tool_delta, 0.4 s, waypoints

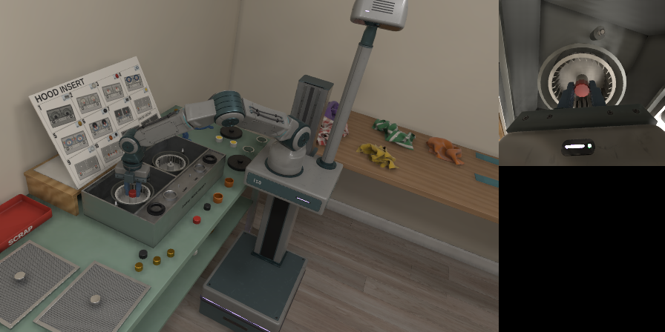R -287 928 1100, 0 100 0, 100 0 -7, 29. Base. Camera 1834, 9 56 83, 99 -16 0

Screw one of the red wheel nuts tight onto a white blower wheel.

R497503501499499529471 B500500500
